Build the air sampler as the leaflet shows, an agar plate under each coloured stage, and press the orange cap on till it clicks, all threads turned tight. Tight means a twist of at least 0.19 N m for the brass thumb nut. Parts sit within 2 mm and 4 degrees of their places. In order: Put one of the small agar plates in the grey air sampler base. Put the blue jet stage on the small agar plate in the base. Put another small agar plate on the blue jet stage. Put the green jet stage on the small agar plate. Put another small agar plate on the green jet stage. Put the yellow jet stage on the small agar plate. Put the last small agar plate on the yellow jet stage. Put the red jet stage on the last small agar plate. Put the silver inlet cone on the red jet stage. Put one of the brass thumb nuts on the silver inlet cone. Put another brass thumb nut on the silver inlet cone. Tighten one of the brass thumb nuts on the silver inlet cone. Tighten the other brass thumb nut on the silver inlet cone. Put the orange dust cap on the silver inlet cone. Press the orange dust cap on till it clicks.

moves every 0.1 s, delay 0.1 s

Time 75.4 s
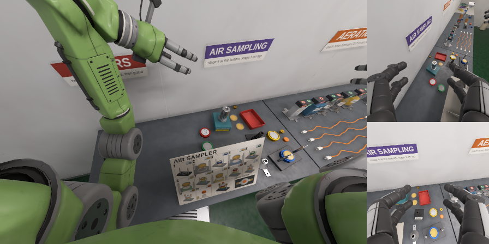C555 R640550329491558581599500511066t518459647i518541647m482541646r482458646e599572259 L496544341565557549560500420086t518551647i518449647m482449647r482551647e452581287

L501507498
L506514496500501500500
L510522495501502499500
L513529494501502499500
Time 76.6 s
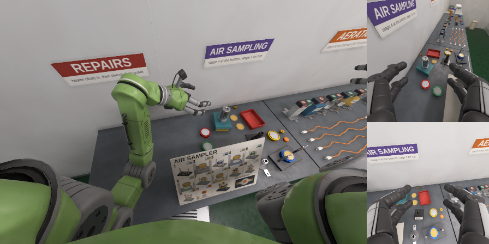C555 R640550329491558581599500511066t518459647i518541647m482541646r482458646e599572259 L514585334575551543550500413086t518551647i518449647m482449647r482551647e457620272

L518551492502507497500
L517552492502507497500
L517552492501507496500
L517553493501507496500
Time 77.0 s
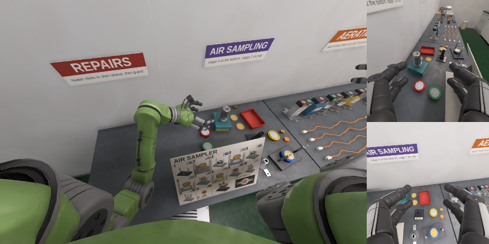C555 R640550329491558581599500511066t518459647i518541647m482541646r482458646e599572259 L522607331581547536540500409086t518551647i518449647m482449647r482551647e454632258

L516552493502507496500
L516553493502506497500
L514553494501506497500
L513553494501506497500
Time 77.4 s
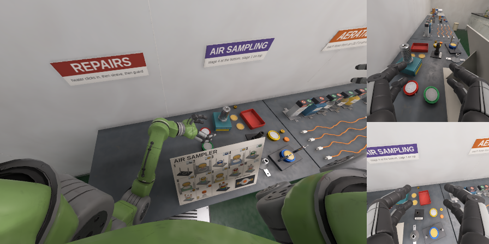C555 R640550329491558581599500511066t518459647i518541647m482541646r482458646e599572259 L530630329586542528531500405086t518551647i518449647m482449647r482551647e451638247

L511552495501505497500
L509551496501504498500
L506545497500503498500
L503536497
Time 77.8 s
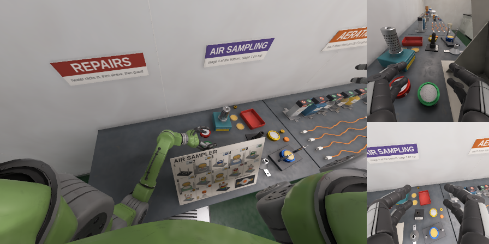C555 R640550329491558581599500511066t518459647i518541647m482541646r482458646e599572259 L536652327590539522524500403086t518551647i518449647m482449647r482551647e449641243

L501526498501501499500
L500518499
L499509499
hold
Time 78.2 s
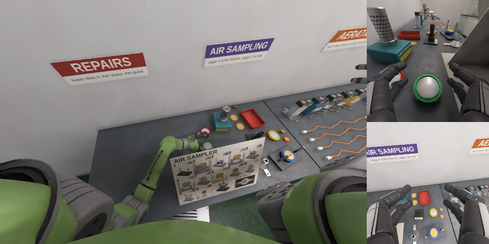C555 R640550329491558581599500511066t518459647i518541647m482541646r482458646e599572259 L537665326591537520522500402086t518551647i518449647m482449647r482551647e449642243

hold
hold
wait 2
L499498500
hold
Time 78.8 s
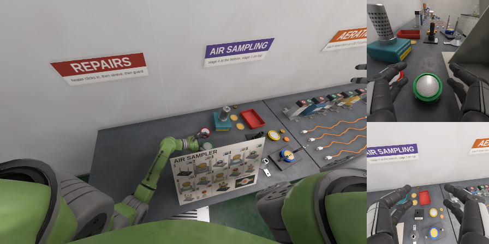C555 R640550329491558581599500511066t518459647i518541647m482541646r482458646e599572259 L537666326591537520522500402086t518551647i518449647m482449647r482551647e449642242

L499499500
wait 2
L500503499
L501508498
L501511498499500501500
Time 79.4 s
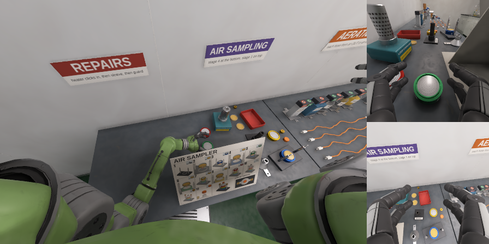C555 R640550329491558581599500511066t518459647i518541647m482541646r482458646e599572259 L537666326591537520522500402086t518551647i518449647m482449647r482551647e449642243

L500513499t500495500i500502500m500502500r500498500
L499511499500500500500t500489500i500508500m500508500r500492500
L499508499t500487500i500511500m500511500r500489500
Lt500491500i500511500m500511500r500489500
